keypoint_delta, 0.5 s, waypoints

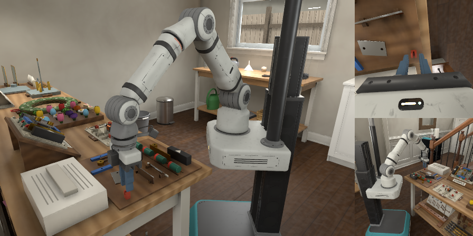R -144 411 590, -1 100 -1, 58 0 -81, 25. Base. Camera 459, 0 33 94, 100 0 0

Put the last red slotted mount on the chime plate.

R499518499500500500499500500 B500500500
